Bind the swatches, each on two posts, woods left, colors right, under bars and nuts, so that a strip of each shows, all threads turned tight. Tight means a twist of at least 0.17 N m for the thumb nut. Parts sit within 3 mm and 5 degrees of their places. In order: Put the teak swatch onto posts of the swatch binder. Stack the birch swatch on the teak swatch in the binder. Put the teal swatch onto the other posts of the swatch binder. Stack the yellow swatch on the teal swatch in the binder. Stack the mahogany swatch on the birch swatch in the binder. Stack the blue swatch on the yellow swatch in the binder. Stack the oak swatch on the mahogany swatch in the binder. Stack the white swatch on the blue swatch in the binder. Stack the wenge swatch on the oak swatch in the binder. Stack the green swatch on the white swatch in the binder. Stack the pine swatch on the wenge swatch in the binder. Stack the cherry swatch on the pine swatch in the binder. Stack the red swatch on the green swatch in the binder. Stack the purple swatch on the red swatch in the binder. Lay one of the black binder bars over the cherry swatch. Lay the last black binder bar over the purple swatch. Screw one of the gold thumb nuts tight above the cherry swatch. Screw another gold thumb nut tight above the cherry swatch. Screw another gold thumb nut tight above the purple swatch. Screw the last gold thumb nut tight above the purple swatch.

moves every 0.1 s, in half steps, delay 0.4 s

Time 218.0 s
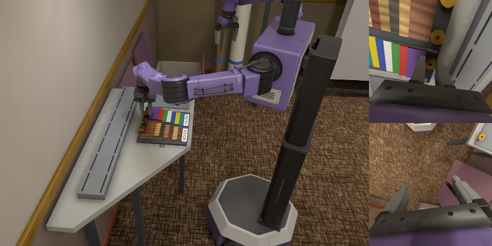C539 R556674636500600500409500458094e637617659 L458723538500600500401500513024e494642466

L500502500500646502500
L500502500500648500500
L500502500500648500500e502514498
L500502500500648500500
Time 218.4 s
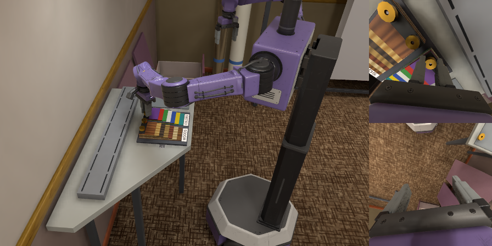C539 R556674636500600500409500458094e637617659 L458723537500600500445500583024e494645465

L500502500500648500500e504520496
L500502500500644500500
L500502500500628500500
L500502500500598500510e502514500
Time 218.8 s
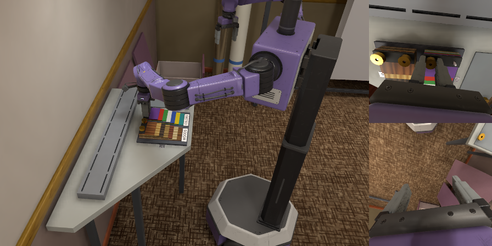C539 R556674636500600500409500458094e637617659 L458723537500600500526500596024e495647465

L498502500500534500509
L498500502500468500500
L498498502500410500500e498494504
L500498502500378500500
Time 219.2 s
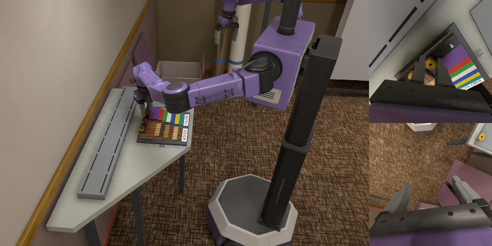C539 R556674636500600500409500458094e637617659 L458723537500600500588500548027e495649464

L502500500500360500500
L500500500500354500500e498484500
L500500500500352500500
L500500500500354500500e498488502
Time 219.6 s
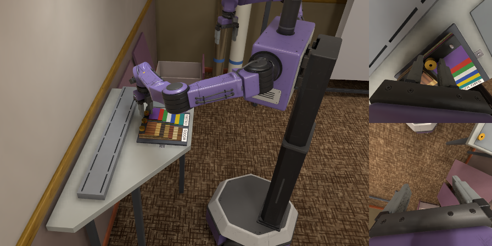C539 R556674636500600500409500458094e637617659 L458723537500600500578500563033e495650465

L500500500500354500500
L502500500500354500500e498490504
L500500500500352500500
L500500500500352500500
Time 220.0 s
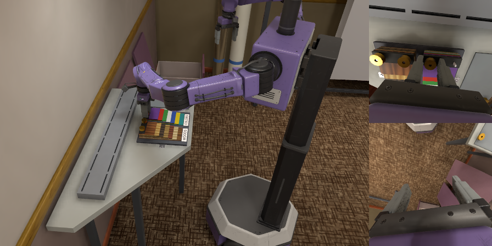C539 R556674636500600500409500458094e637617659 L458723538500600500505500600033e495647465

L500500498500352500500e498486504
L500498498500352500500
L500500500500354500500
L500500500500354500500e498482506
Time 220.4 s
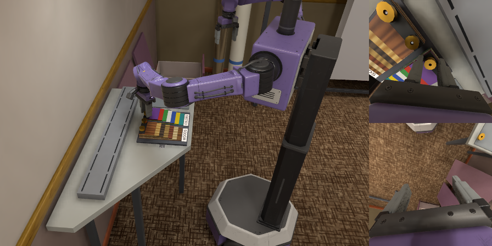C539 R556674636500600500409500458094e637617659 L458723538500600500428500570033e494645465

L500500500500354500500
L500498500502352500500e498484504
L500500500500352500500
L500500500502352500500e498482506
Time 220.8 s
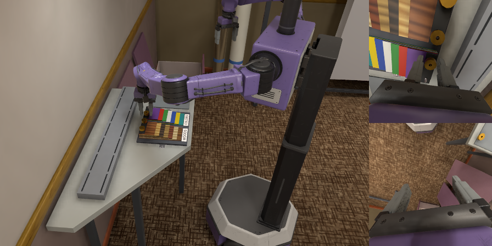C539 R556674636500600500409500458094e637617659 L458723537500600500400500492033e494642466

L500500500500354500500
L500500500500354500500e500482506
L500498500500352500500
L500500500502352500500e500482506
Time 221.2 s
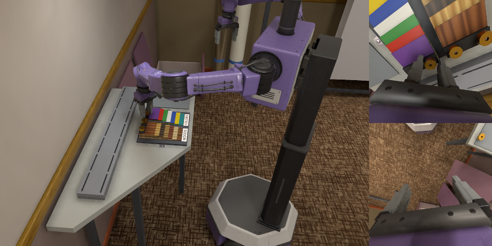C539 R556674636500600500409500458094e637617659 L458723537500600500441500420033e493639467

L500498500502352500500
L502500500502356500500e500480510
L500498500500372500500
L500500498500396500500
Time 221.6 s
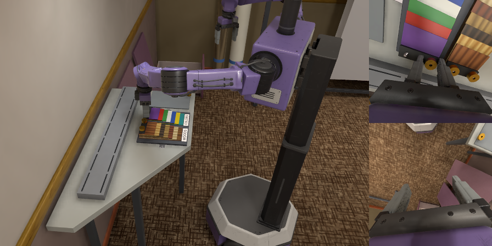C539 R556674636500600500409500458094e637617659 L458723537500600500522500402033e493635469

L500500500500434500500
hold
hold
hold
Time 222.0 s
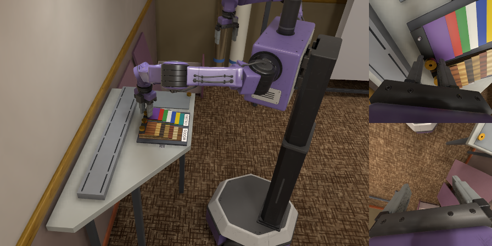C539 R556674636500600500409500458094e637617659 L458723538500600500585500448033e493631471

hold
L500498500500532500481e500512490
L500500500500566500500
L500500500500604500500
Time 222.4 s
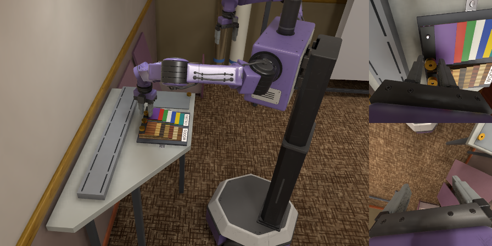C539 R556674636500600500409500458094e637617659 L458723537500600500594500467033e493629472

L500500500500626500500e501522486
L500500500500640500500
L498500500500646500500e501528486
L498500500500648500500
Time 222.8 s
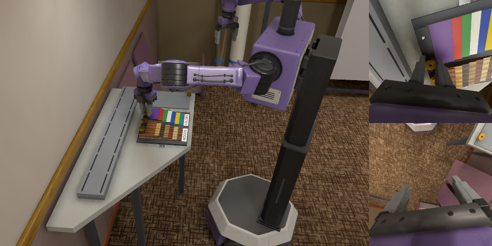C539 R556674636500600500409500458094e637617659 L458723537500600500585500447025e493631471

L498500500500648500500e500524490
L498500500500646500500
L498500500500646500500e502524494
L498500500500646500500
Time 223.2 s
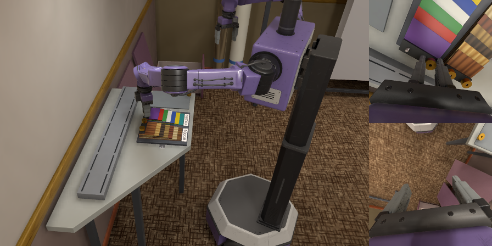C539 R556674636500600500409500458094e637617659 L458723537500600500521500402025e493634469

L498500500500648500500e502524492
L498500500500648502500
L498500500500648502500e502522494
L500500500500648502500
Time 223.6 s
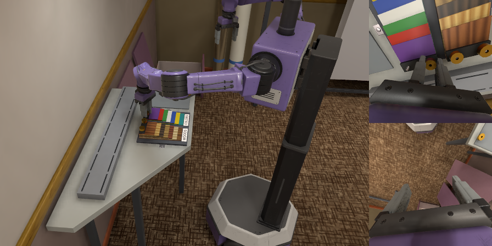C539 R556674636500600500409500458094e637617659 L458723537500600501441501420025e493638467

L500500502500646502500e502520496
L500500502500646502500
L500500502500646502500e502520496
L500500500500648502500
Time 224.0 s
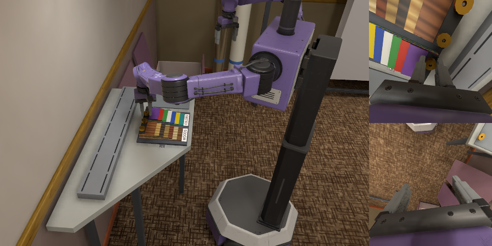C539 R556674636500600500409500458094e637617659 L458723537501600500400501492025e494641466

L500500500500648502500e502518496
L500500500500648502500
L500500500500648500500e504518494
L500500500500648500500
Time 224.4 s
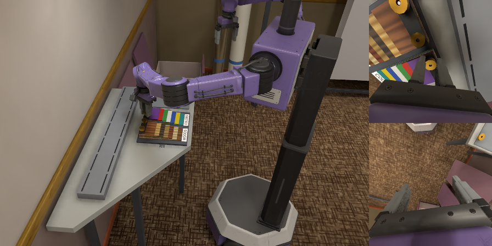C539 R556674636500600500409500458094e637617659 L458723537501600500428501570025e494644466

L500500500500646500500e504520496
L500500500500646500500
L500500500500644500500
L500500500500628500500e502514500
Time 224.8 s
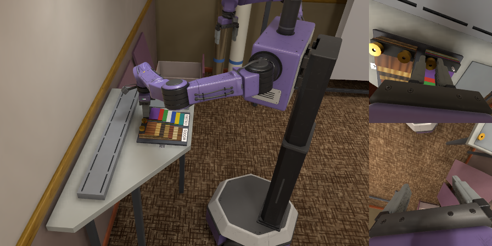C539 R556674636500600500409500458094e637617659 L458723537500600500506500600025e495647465

L500500500500600500510
L500500500500534500509
L500500500500468500500
L500500500500410500500e498492502
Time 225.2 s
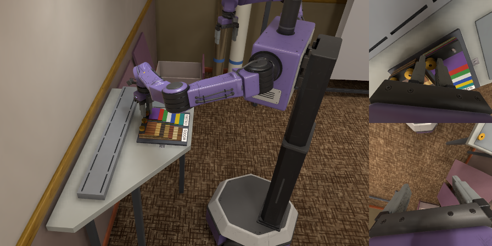C539 R556674636500600500409500458094e637617659 L458723537500600500578500562025e495649465

L500500500500376500500
L500500500500360500500e498490502
L500500500500354500500
L500500500502354500500e498488500
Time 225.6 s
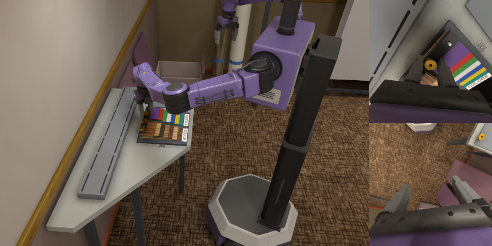C539 R556674636500600500409500458094e637617659 L458724537500600500587500549034e495650464

L500498500502354500500
L500498500500354500500e498486502
L500498500500352500500
L502500500500352500500e498488504
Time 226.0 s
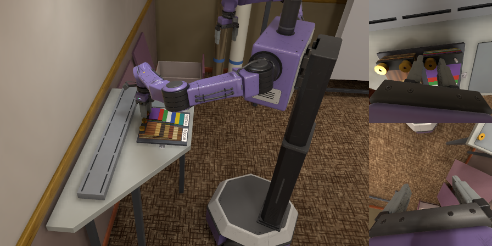C539 R556674636500600500409500458094e637617659 L458724537500600500526500596034e495648465

L500500500500352500500
L500500500500352500500
L500500500500352500500e498484506
L500500500500354500500
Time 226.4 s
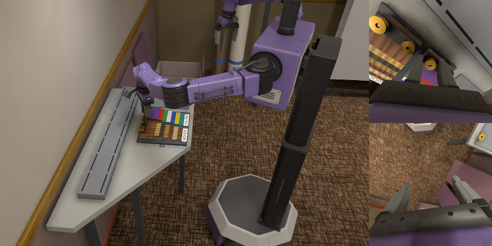C539 R556674636500600500409500458094e637617659 L458723537500600500445500583034e494645465

L502500500502354498500e498488504
L500500500502354500500
L500500500502352500500e498482506
L500500498500352500500
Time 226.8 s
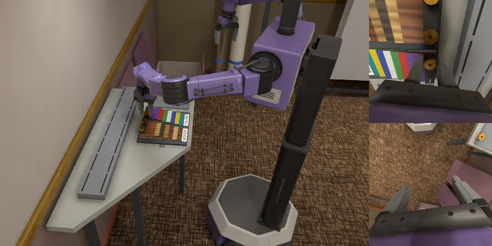C539 R556674636500600500409500458094e637617659 L458723538500600500401500513034e494642466

L500498500500352498500e498482508
L500500500500354498500
L500500500500354500500e500482506
L500500500500354500500
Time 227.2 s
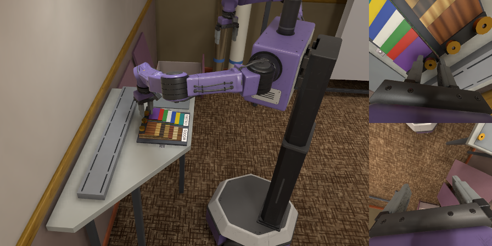C539 R556674636500600500409500458094e637617659 L458724538500600500425500434034e494639467

L502500500500352500500e500480508
L500498500500352500500
L500500500500356500500e500482510
L500498500500372500500
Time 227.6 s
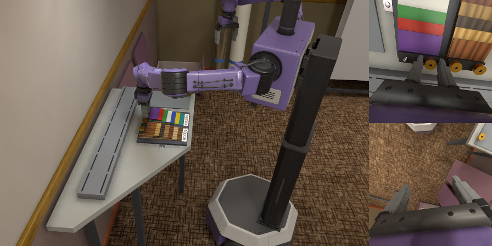C539 R556674636500600500409500458094e637617659 L458724537500600500500500400034e493636469

L500500500500396500500
L500498500500434500500
hold
hold
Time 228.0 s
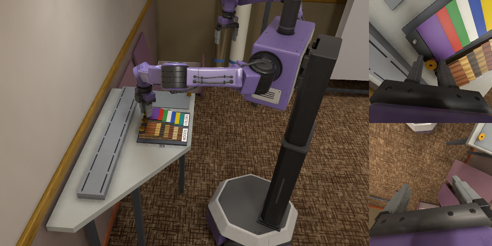C539 R556674636500600500409500458094e637617659 L458724538500600500575500434034e493632470

hold
hold
L500500500500532500481e500512492
L502500500500566500500
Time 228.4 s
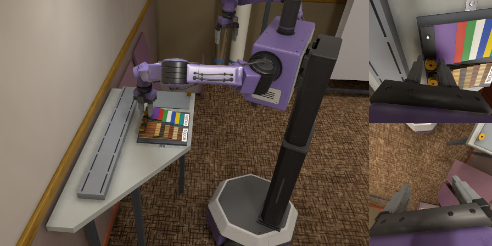C539 R556674636500600500409500458094e637617659 L458723538500600500594500466034e493630472

L500500500500604500500
L498500500502626500500e501520486
L498500500502640500500e501526484
L498500500500646500500
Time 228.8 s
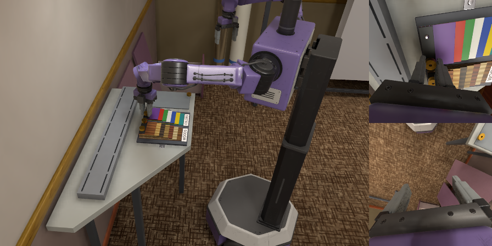C539 R556674636500600500409500458094e637617659 L458723538500600500591499459024e493630472

L498500500500646500500e501526486
L498502500500646500500
L498502500500646500500e502522490
L498502500500648500500
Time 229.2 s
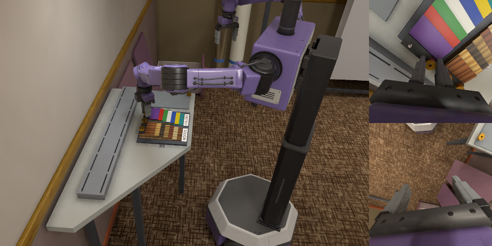C539 R556674636500600500409500458094e637617659 L458723537500600500542500409024e493633470

L498502500500648500500e502526490
L498502500500648500500
L498502502500646500500
L498502502500646500500e502520496
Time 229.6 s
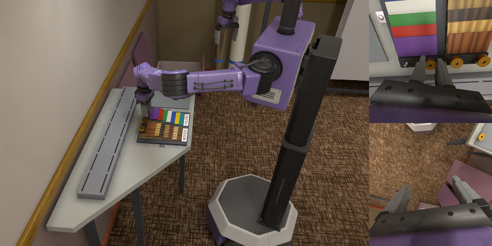C539 R556674636500600500409500458094e637617659 L458723537500600500459500409024e493637468

L498502502500646500500
L500502502500648500500e502522496
L500502502500648500500
L500502502500648500500e502522498
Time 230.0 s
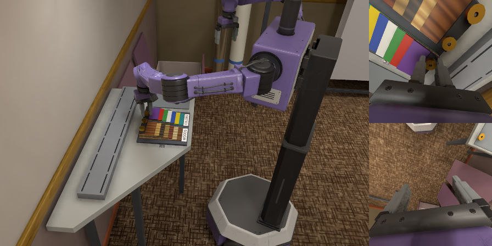C539 R556674636500600500409500458094e637617659 L458723537500600500404500471024e494641467

L500502502500648500500
L500502500500648500500e502520498
L500502500500646500500
L500502500500646500500e502516498
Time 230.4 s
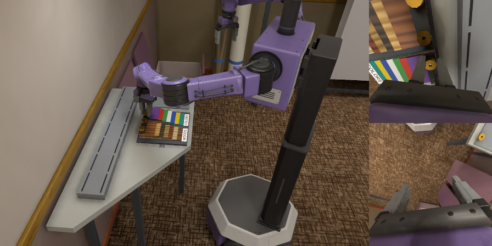C539 R556674636500600500409500458094e637617659 L458723537500600500415500553024e494644466

L500502500500646502500
L500502500500648502500e502518500
L500502500500648502500
L500502500500644502500e504520496
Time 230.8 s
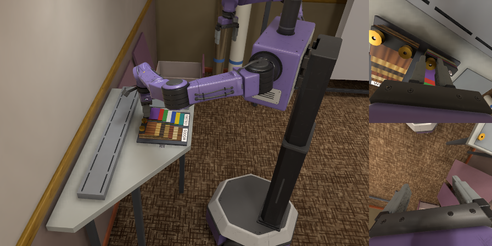C539 R556674636500600500409500458094e637617659 L458724537500600500484500599024e494646465

L500502500500628502500
L500502500500600500510
L500502500500536500509
L500502500500468500500e500500500
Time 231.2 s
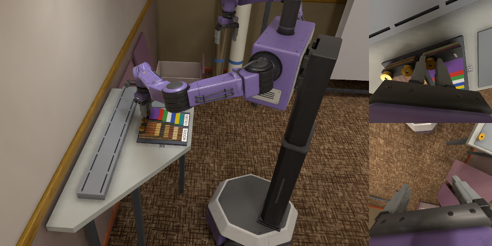C539 R556674636500600500409500458094e637617659 L458724538500600500564499577024e495649465

L500498500500408502500
L500498500500374502500e498494502
L500498500500358500500
L500500500500352500500
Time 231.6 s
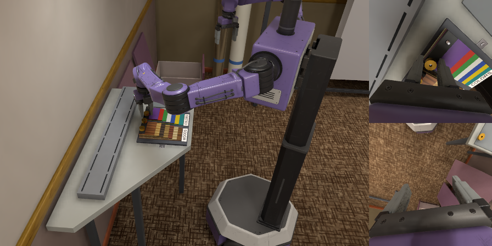C539 R556674636500600500409500458094e637617659 L458724537501600500592499539033e495650465

L500500500500350500500e498486502
L500500500500350500500
L500500500500350500500
L500500500500350500500e498482502
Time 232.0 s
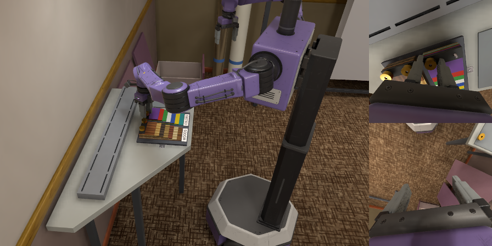C539 R556674636500600500409500458094e637617659 L458724537500600500546500589033e495649465

L500500500500350500500
L500500500500350500500e498488504
L500500500500352500500
L500498500500352500500e500486500
